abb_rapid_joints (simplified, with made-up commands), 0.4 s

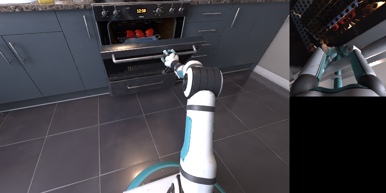R joints 24 38 82 -38 -40 33, 877 -250 619, 100 -1 4, -4 0 100, 13, tips 0 -10 145, 11 -2 146, 10 14 144, -9 13 144, -11 -2 146. Torso joints 63. Base. Head -16 41. Camera 23 162 1018, 72 -21 -66, -28 -96 0
MoveAbsJ [23.8,38.3,82.3,-38.5,-39.7,32.6], v10, fine, tool0;
g_MoveTo 12.6;
Set_thumb [0.0,-9.8,144.9];
Set_index [10.9,-2.5,145.7];
Set_middle [10.2,13.7,144.4];
Set_ring [-9.2,13.2,144.4];
Set_little [-10.8,-2.5,145.7];
Set_torso [63.3];
Set_base [0.0,0.0,0.0];
Set_head [-16.0,41.4];

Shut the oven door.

MoveAbsJ [22.4,42.3,70.3,-42.9,-33.5,39.1], v150, fine, tool0;
g_MoveTo 12.4;
Set_thumb [0.0,-9.3,144.6];
Set_index [7.0,-2.3,144.2];
Set_middle [9.9,14.2,144.7];
Set_ring [-9.4,12.8,144.1];
Set_little [-7.0,-2.3,144.2];
Set_base [0.2,0.0,0.0];
